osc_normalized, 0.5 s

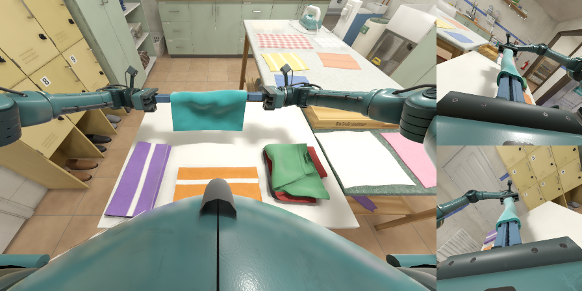R 569 -83 1017, 0 100 1, 95 0 -32, 4. L 564 143 1012, -1 -100 1, -94 1 34, 4. Base. Head 0 52. Camera 105 0 1335, 62 0 -78, 0 -100 0

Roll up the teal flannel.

[0.001, -0.001, -0.037, 0.001, 0.466, 0.017, 0.97, 0.000, -0.004, -0.036, 0.000, 0.452, 0.004, 0.97, 0.000, 0.000, 0.000, 0.000, 0.000]
